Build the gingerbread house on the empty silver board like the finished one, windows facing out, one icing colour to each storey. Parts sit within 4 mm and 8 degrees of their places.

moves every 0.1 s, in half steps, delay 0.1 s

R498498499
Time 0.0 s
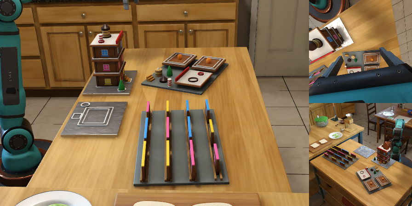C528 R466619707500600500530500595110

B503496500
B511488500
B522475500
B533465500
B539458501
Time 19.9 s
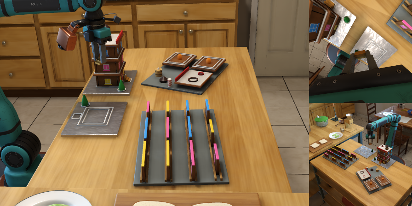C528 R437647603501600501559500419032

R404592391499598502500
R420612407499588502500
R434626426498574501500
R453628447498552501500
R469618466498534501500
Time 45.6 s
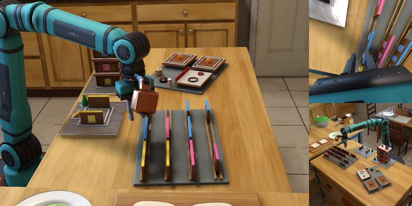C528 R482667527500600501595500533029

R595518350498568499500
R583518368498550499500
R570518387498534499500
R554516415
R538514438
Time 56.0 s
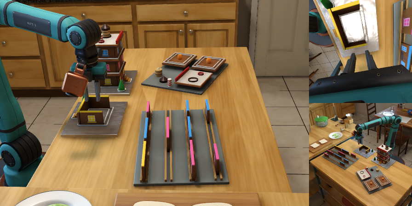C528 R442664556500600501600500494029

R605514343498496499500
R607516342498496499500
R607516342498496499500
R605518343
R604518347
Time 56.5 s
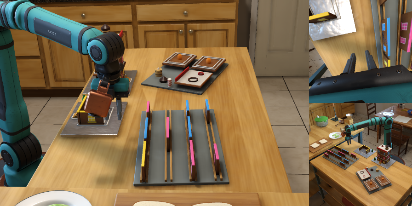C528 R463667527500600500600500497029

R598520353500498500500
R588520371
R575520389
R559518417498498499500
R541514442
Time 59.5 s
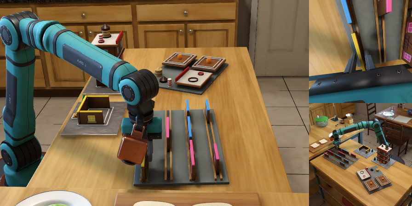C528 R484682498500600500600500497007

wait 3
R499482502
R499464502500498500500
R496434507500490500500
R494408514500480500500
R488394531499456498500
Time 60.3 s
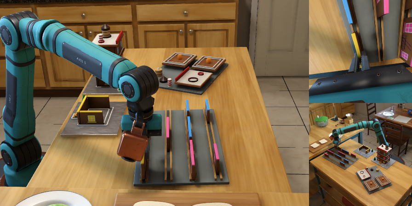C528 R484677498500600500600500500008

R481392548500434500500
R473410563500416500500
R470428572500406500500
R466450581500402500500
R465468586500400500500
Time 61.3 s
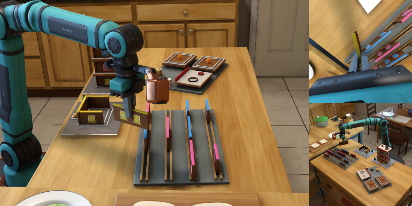C528 R473657524500600499543501590008

R462514589502400499500
R462518589500400500500
R462520589500400500500
R464524588500400500500
R463526586502400499500
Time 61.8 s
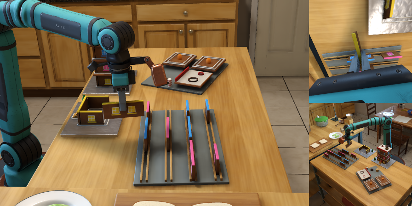C528 R465661540500600499478500597008

R463526586502400499500
R463526584502400499500
R463526586500400500500
R463528586500400500500
R461530591500400500500
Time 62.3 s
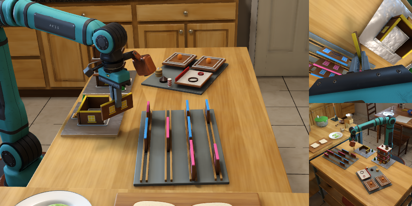C528 R459666556500600500422500563008

R458534594501404502500
R458538596502420501500
R460538589502440501500
R470536572502464499500
R476532553
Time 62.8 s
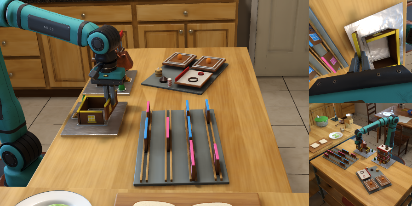C528 R451673574500600500401500512008

R485524532
R493516517
hold
hold
R498500501
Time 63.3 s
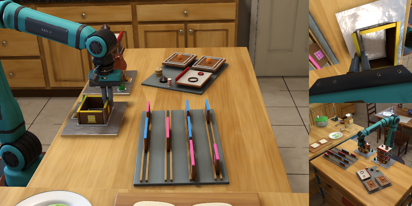C528 R449678579500600500400500507008

hold
hold
hold
hold
R498498499
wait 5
R496500501
R494504502
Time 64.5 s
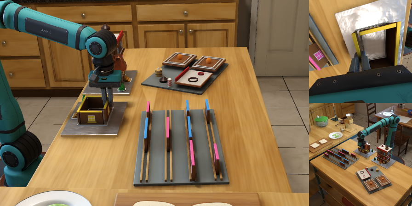C528 R449678579500600500400500507008

R492508502
R490510503
R490512503
R492512500
R496512501
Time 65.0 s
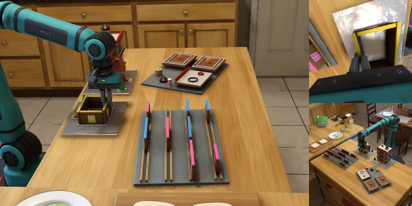C528 R447680579500600500400500507008

R498508501
R498504501
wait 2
R498498501
hold
R498498501498500501521
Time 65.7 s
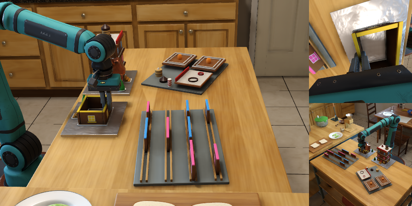C528 R447681579500600500400500507008

hold
hold
hold
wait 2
R498480501500500500513
R501460504
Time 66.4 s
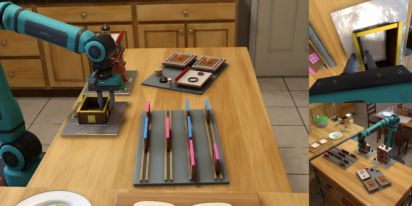C528 R447681579500600499400500507030

R513430517502504499500
R529410535502510499500
R560410566504522499500
R585424593504536499500
R606450614506552498500
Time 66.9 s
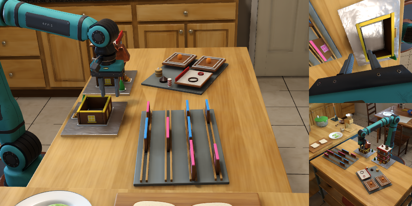C528 R454667586500600501401500516042

R617472625508566498500
R622490632510574497500
R624502634509578495500
R624508634508578493500
R626510633508578491500
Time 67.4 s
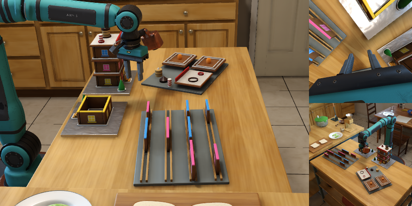C528 R477664611503600504419500559042

R626510633508578491500
R626512633508580491500
R626512633505580490500
R625512631505580490500
R625512631503580489500
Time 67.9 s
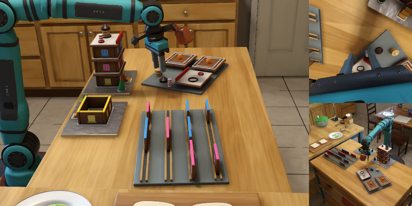C528 R501666636510599504459500591042

R625512629503580489500
R627512629503580489500
R625512629503578489500
R624514627501576489500
R622514626499574490500
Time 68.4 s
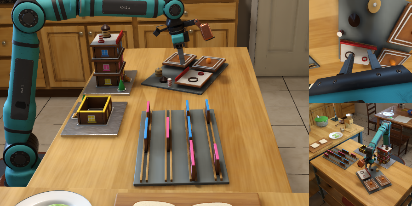C528 R525669661517598498510500600042

R618514621497564490500
R610514615498552492500
R597514600498536494500
R580514586501524496500
R561514563
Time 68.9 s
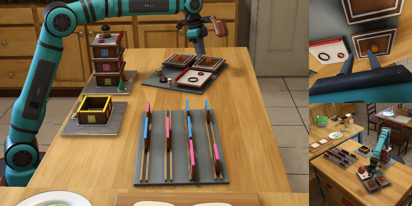C528 R545672682520598490543501590042

R541512546
R525510526
R512506513
hold
hold
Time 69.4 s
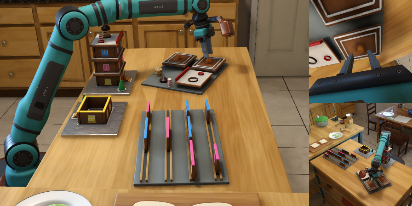C528 R551675689520597490545500589042

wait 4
R497496497
hold
hold
R498510499
R496526499
R496538499
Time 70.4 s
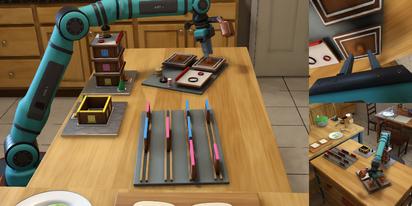C528 R551675689520597490545500589042

R496540499
R498530499
R498518499
hold
hold
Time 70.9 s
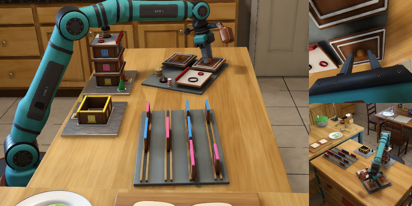C528 R551682689520597490545500589042

hold
hold
R498496499500500500478
hold
hold
hold
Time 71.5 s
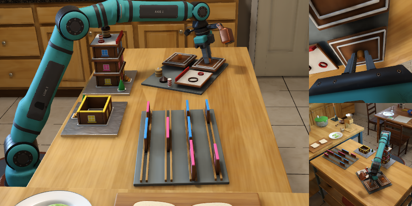C528 R551682689520597490545500589021

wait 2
R498480499
R494462495
R483432486
R466412471500498500500
R440400445500496500500
R414400422500494500500
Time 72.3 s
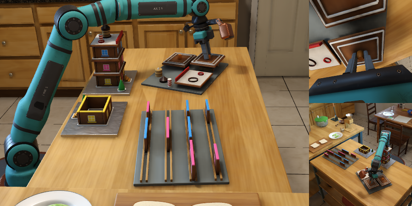C528 R548674686520598490544500590021

R393412401500492500500
R379430390500488500500
R373446386500486500500
R370460383500486500500
R366468382500486500500
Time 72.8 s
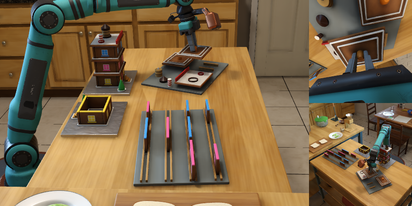C528 R529659667521598492538500592021

R365474380498486501500
R365480380498486501500
R365484378498486501500
R365488378500486500500
R365492378500486500500
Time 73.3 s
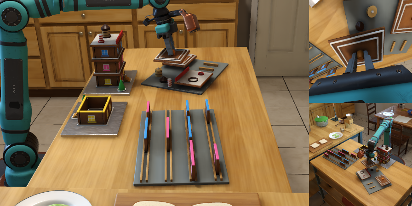C528 R504656644521598493529500596021

R365494378500486500500
R365496380500486500500
R365498380500486500500
R365500380499486502500
R365502380499486502500
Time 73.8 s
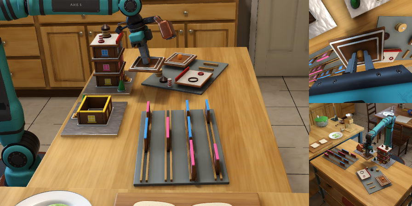C528 R479655621522597496520499598021

R367504379499486502500
R367508379498486501500
R367514379498486501500
R371520384
R380526392498492501500
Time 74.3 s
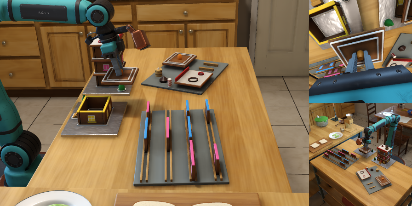C528 R454657597522598498511500599021

R397534408
R417538425498496501500
R442540447
R465538467
R480528483
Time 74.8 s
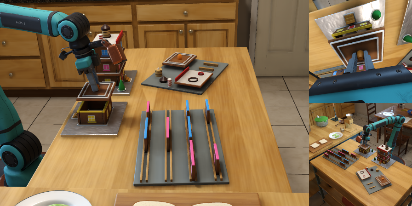C528 R437664581522598498507500600021

R491518492
R495508497500500500500
hold
hold
hold
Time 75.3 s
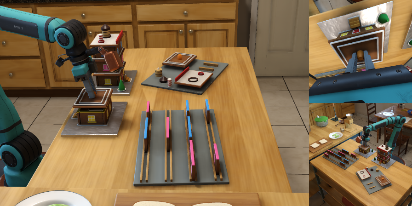C528 R436668580522598498507500600021

hold
hold
hold
R499498502
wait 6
R498500501
R498504501
R496508501
R496512501
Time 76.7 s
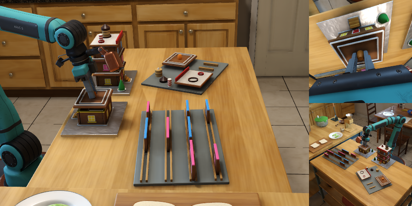C528 R436668580522598498507500600021

R496514501
R498514501
R498512501
R498508501
R498504501
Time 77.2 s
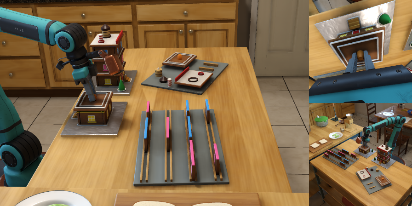C528 R436671580522598498507500600021

hold
hold
R498500501500500500515
hold
hold
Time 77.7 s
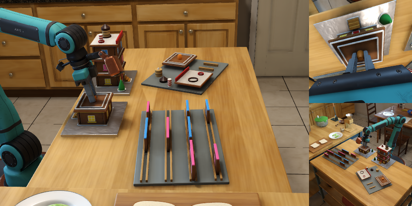C528 R436672580522598498507500600035

R498498501
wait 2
R500482500
R506468498500502500500
R529460493501514502500
R555462488501532504500
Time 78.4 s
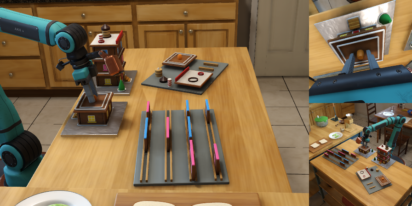C528 R436669580522598498508500600036

R574474484502554508500
R585486483503574510500
R587494482503586511500
R587500482505592511500
R585504483507594510500
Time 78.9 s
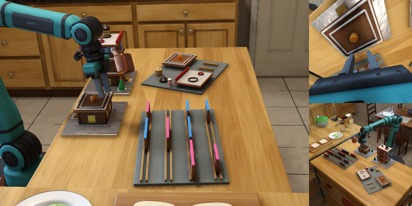C528 R451666577514599493546500589036

R583506483509594510500
R583508485509594510500
R585508485511594507500
R586510487512594505500
R586510487512592505500
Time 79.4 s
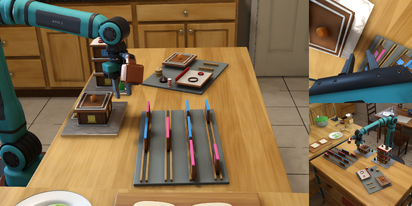C528 R467667574503600494589500545036

R584514487511580503500
R582516488509564502500
R566520490506542500500
R548520492
R526518496
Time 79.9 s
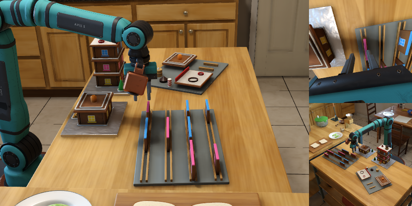C528 R483670572500600500600500501036

R512514498
hold
hold
hold
hold
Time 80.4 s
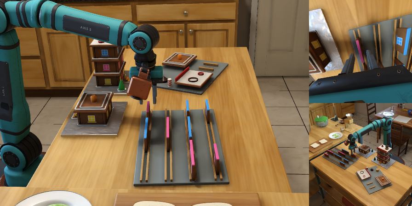C528 R485673571500600500600500499036

R498514501500500500493
R498530501
R498546501
R498550501
R498540501
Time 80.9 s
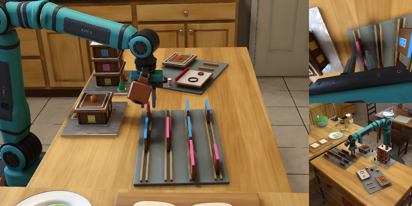C528 R485679571500600500600500499029

R498526501
hold
hold
hold
hold
R498498501500500500479
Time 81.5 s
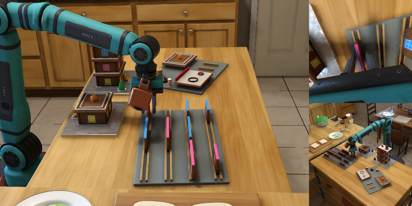C528 R485682571500600500600500499029

hold
hold
hold
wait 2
R498484501
R498466501
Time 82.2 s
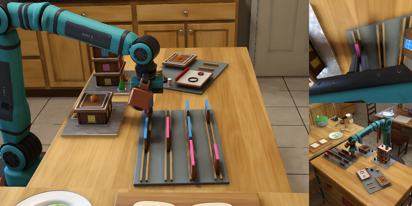C528 R485682571500600500600500499008

R494436500500490500500
R487414500500478500500
R472400498500454500500
R455400495499432498500
R431418492499414498500
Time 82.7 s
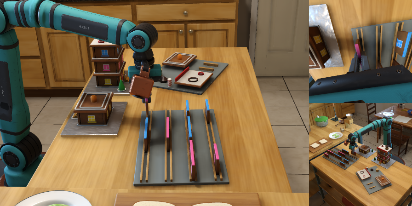C528 R482668571500600500599500517008

R409442490500406500500
R397466490500402500500
R388480490500402500500
R386488489500402500500
R383492487500402500500
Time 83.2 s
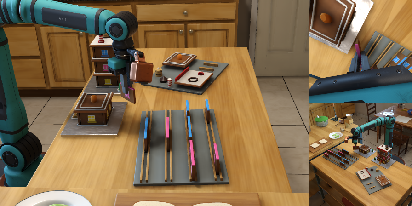C528 R464660569500600500569500572008

R385494487500402500500
R386494489500404500500
R390498489500418500500
R397500490498436501500
R416504492498460501500
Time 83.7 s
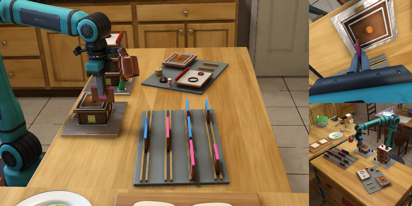C528 R443660566500600500517500598008

R438508494500478500500
R461510497
R480510498
hold
hold
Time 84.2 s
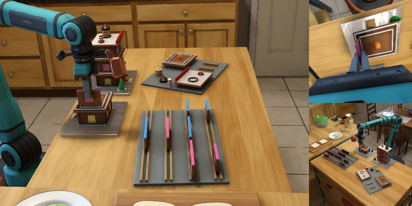C528 R435662565500600500508500600008

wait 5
R498500501
R496506501
R496510501498498501500
R497514503
R499514502
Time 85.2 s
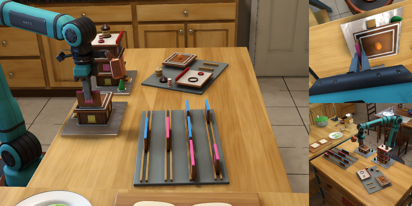C528 R435663565500600500508500600008

R499512502500500500500
R498510501
hold
hold
hold
